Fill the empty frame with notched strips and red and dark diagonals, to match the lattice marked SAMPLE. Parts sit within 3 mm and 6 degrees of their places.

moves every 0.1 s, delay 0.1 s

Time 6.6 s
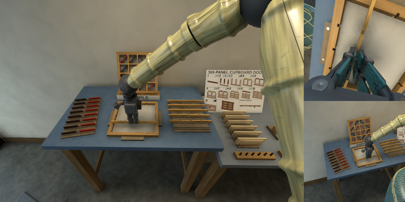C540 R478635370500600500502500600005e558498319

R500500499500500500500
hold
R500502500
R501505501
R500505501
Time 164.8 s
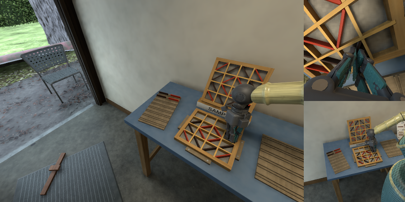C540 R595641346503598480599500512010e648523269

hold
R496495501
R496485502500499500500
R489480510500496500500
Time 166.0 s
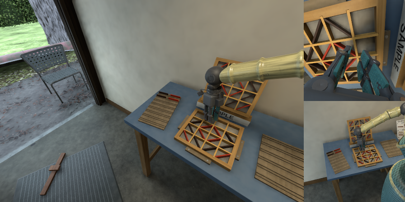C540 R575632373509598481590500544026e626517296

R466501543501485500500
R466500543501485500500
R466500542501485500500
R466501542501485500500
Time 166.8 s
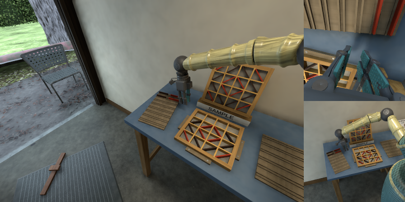C540 R546632413517598487560500580026e590528328

R476502530501489500500
R482502524501492500500
R487503517501494500500
R491502510501496500500
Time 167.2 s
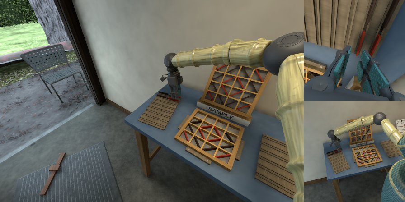C540 R537633425518598489548501588026e580534334

R495501504
hold
hold
hold
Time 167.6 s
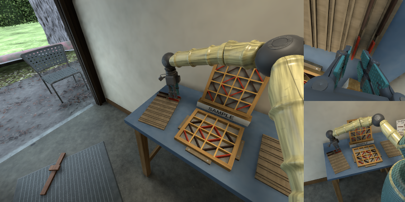C540 R536634427518598491546500589026e579534335

hold
hold
R498500499
hold
R498500499
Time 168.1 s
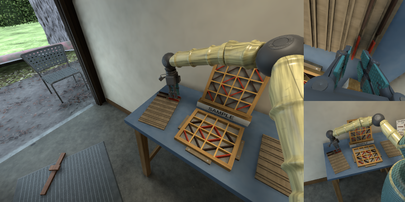C540 R536634427518598491546500589026e579534334

hold
hold
R498511499
R498520498
R499519499
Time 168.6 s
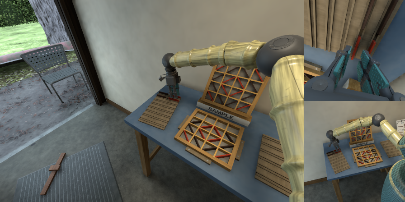C540 R536635427518598491546500589026e579535335

R498510500
hold
R497500499
R498500499500500500474
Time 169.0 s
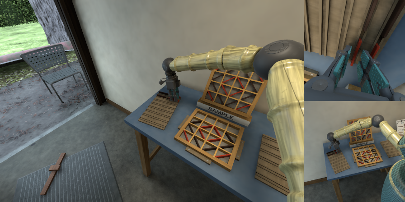C540 R536641427518598491546500589026e579538335

hold
R497500500
hold
R497498500
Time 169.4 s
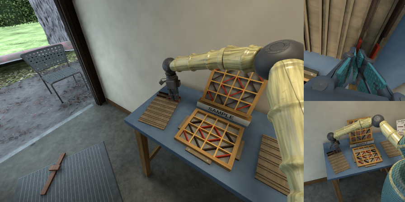C540 R536641427518598491546500589005e579538335

R498490499
R500481497500499500500
R510481486500494501500
R520487473500489501500
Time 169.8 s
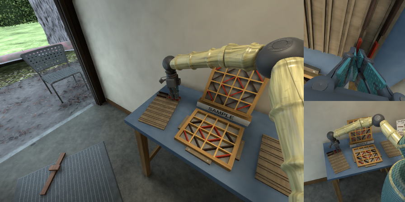C540 R537635425518598491544500590005e583533332

R529493465501485502500
R532497462500484503500
R532499460499483503500
R531500460499483502500
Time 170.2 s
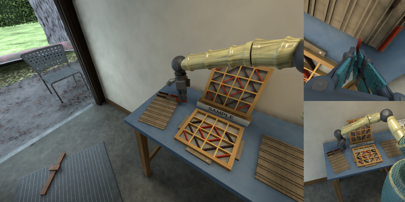C540 R551633410516599497522499597005e605527320

R530500462499484502500
R528500464499485502500
R524502469499487502500
R519503475499490501500
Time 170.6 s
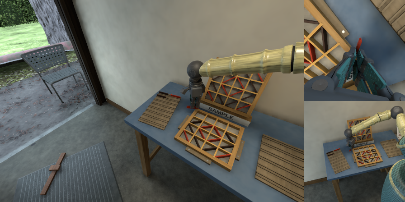C540 R565633394513599501499499600005e623526305

R513505482499493501500
R507506488499495500500
R502504495
R498501499500499500500
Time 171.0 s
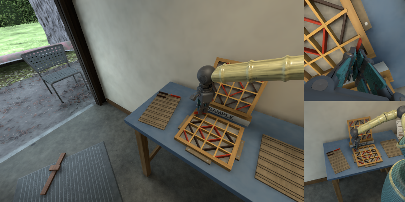C540 R571635386512599502488500599005e629527300

hold
hold
hold
hold
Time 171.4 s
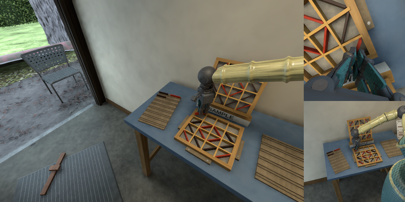C540 R571635386512599502488500599005e629527300

R496500501
hold
R496500500
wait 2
R497502501
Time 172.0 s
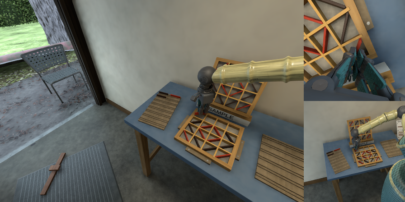C540 R571635387512599502488500599005e629527300

R498504502
R499505501
R499506500
R497507500500500497500
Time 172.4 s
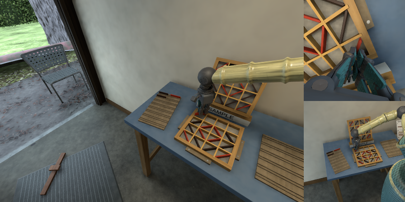C540 R572637387512599502488500599005e629528301

R495508500501500494500
R495509500501500494500
R495509500500500496500
R496506500500500498500
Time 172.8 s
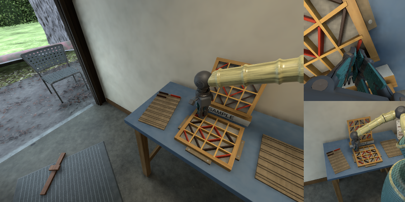C540 R571641387520598503488500599005e625528304

hold
hold
R497499500500500500510
R497500500499500500506
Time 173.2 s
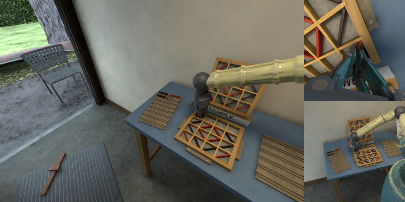C540 R571641387520598503488499599011e624528305

hold
hold
R497499500500500500500
R496491501
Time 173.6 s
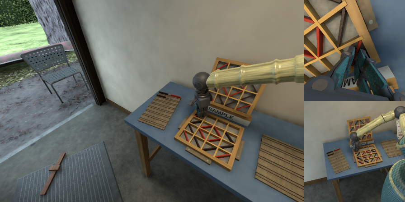C540 R571641387520598502488500599012e624527305

R493482503500501500500
R482480512500505500500
R470485523500508500514
R462492531499510500500
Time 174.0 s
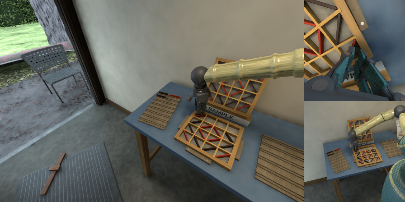C540 R565633393521598502495500600013e618524308

R459497533499511500500
R459499534500512500500
R459500534501512500500
R459501534501511500500
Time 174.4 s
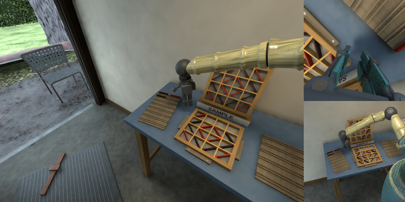C540 R551632406521598497510501599026e604525319

R459500534501511500500
R459500533501512500500
R460501533501512501500
R461501532500511501500
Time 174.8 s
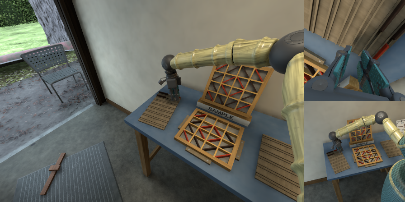C540 R532632423520598493530500595026e580532333

R464501530500510500500
R469501526501508500500
R475502520501507500500
R482503515501505500500
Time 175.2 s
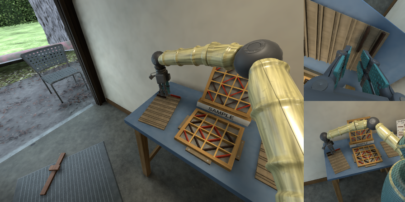C540 R519633434518598490543501590026e563540340

R487504511501503500500
R492502505501502500500
hold
hold
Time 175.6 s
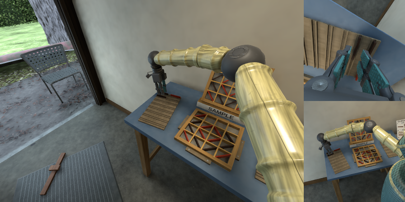C540 R515634437518598490546500589026e558543342

hold
hold
hold
R499500499
hold
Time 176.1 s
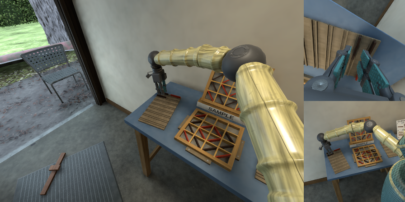C540 R515634437518598491546500589026e559543342

hold
hold
R498511499
R497520500
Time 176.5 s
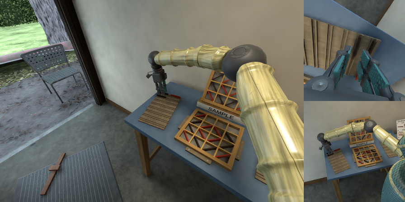C540 R516634437518598491546500589026e559542341

R498519500
R498510500
hold
hold
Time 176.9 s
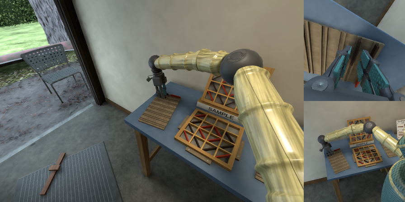C540 R516641437518598491546500589026e559546343

R498500499500500500474
hold
R498500500
hold
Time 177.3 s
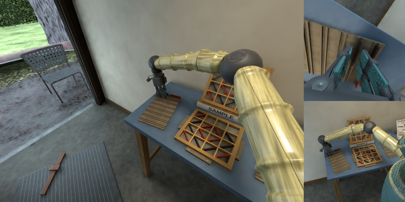C540 R516641437518598491546500589014e559546342

hold
hold
R498499499
R498490499
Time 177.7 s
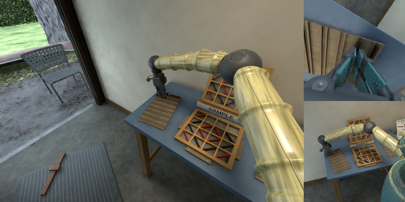C540 R516641437518598491546500589005e559546343

R500481497500499500500
R513480486500496500500
R527486475500493501500
R535493468500491502500
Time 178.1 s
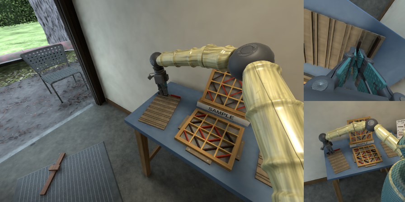C540 R521634433519598492542499591005e563541340

R538497466500490502500
R537499465499490501500
R538499464499490501500
R538500464499490501500e567506471
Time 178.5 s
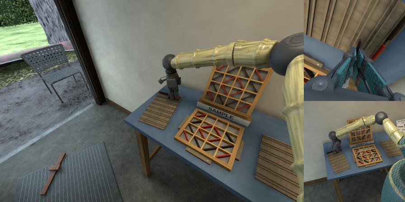C540 R540633416517598496526499597005e592530328

R538500464499490501500
R538500464499490501500
R538500465500490501500
R538500465500490501500
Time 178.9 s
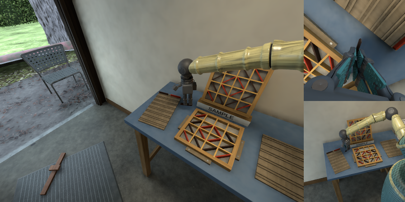C540 R557633401515599499511499599005e612526314

R538500465499490501500
R536500465498490501500
R534500468499491501500
R529502472499492501500
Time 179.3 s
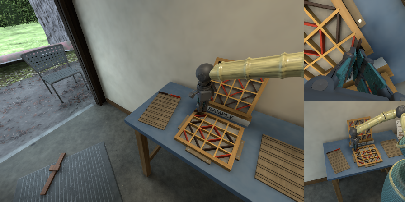C540 R574633386513599501496499600005e630526298

R523503477499494501500
R516505483499496500500
R509505490499497500500
R503503495499498500500
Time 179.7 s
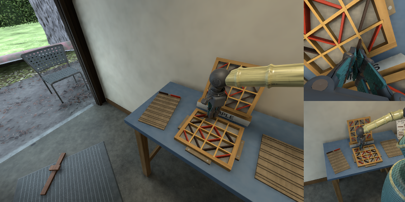C540 R583635378512599502489500599005e639528289

hold
hold
hold
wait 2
R495500501
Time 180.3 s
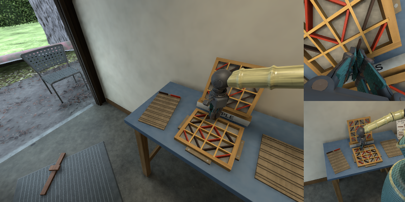C540 R584635377512599501488500599005e639529288

hold
hold
hold
R495502499
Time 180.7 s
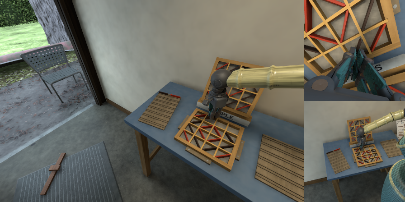C540 R583635378512599501488500599005e639529289

R493504499
R495506500
R497506500
R497507500501500497500
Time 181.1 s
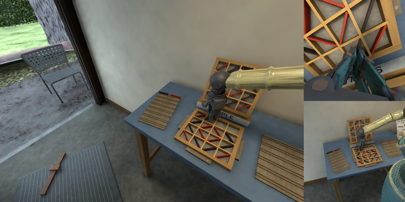C540 R583637378512599501488500599005e639529289

R496507500501500494500
R494508500501500494500
R494510500500500496500
R496506500500500498500
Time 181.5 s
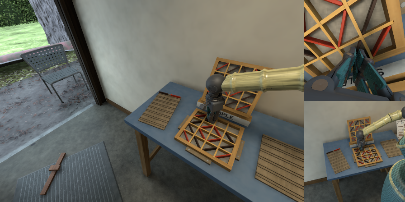C540 R582641377520598503488500599005e635528293

R497502500
hold
hold
R497500500500500500510
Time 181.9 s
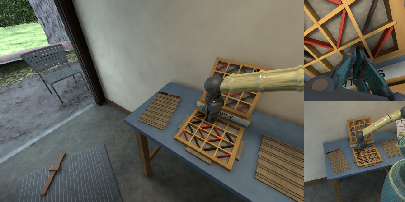C540 R582641377520598503488500599005e635528294

R497500500500500500506
hold
hold
R496496501
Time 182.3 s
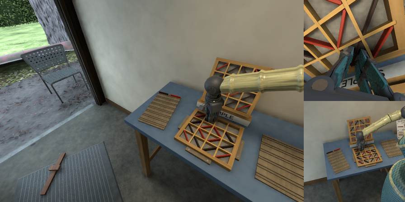C540 R582641377521598503488499599016e635528294

R494486502
R486480509500502500500
R473482521499505500500
R462488532499507500514
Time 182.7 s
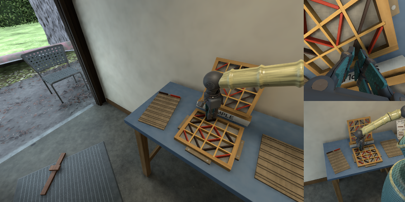C540 R577634382520598502492500600012e630525298

R458495537500508500500
R458498537500508500500
R458499537500508500500
R458500538500508500500
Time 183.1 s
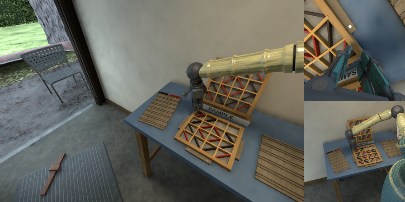C540 R560633398521598499504501600026e612524313

R458500539501509501500
R459501539501509501500
R461501539501509500500
R461501540501510500500
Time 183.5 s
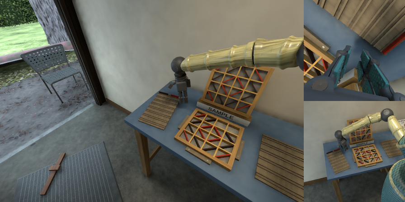C540 R544633416521598496518501598026e592529327

R462500541501511500500
R464500540501511500500
R466501540501511500500
R470502536501510500500
